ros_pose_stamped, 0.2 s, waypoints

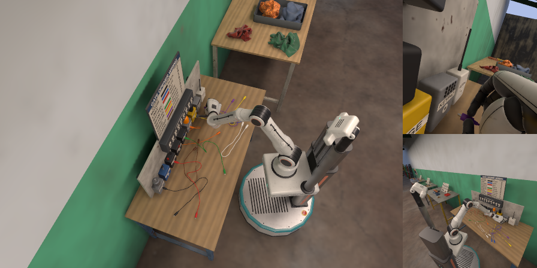R 554 -533 46, 25 -43 -86, -29 -89 36, 0, tips 25 51 155, 26 79 156, 9 64 89, -15 61 79, -32 60 72. Base. Camera 560 721 1819, 2 -50 -87, -100 5 -5
pose: {position: {x: 0.5537, y: -0.5333, z: 0.0463}, orientation: {x: 0.958, y: -0.120, z: 0.158, w: 0.207}}
gripper: {position: 0.0000}
thumb: {thumb_x: 0.0253, thumb_y: 0.0508, thumb_z: 0.1551}
index: {index_x: 0.0260, index_y: 0.0790, index_z: 0.1564}
middle: {middle_x: 0.0092, middle_y: 0.0645, middle_z: 0.0886}
ring: {ring_x: -0.0148, ring_y: 0.0611, ring_z: 0.0790}
little: {little_x: -0.0316, little_y: 0.0599, little_z: 0.0718}
base: {forward: 0.0000, left: 0.0000, turn_left: 0.000}

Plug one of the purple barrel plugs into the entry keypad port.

pose: {position: {x: 0.5684, y: -0.5391, z: 0.0463}, orientation: {x: 0.957, y: -0.121, z: 0.156, w: 0.214}}
gripper: {position: 0.0004}
thumb: {thumb_x: 0.0262, thumb_y: 0.0588, thumb_z: 0.1511}
index: {index_x: 0.0280, index_y: 0.0700, index_z: 0.1514}
middle: {middle_x: 0.0091, middle_y: 0.0635, middle_z: 0.0895}
ring: {ring_x: -0.0142, ring_y: 0.0616, ring_z: 0.0794}
little: {little_x: -0.0310, little_y: 0.0599, little_z: 0.0719}
base: {forward: -0.0006, left: -0.0004, turn_left: 0.000}
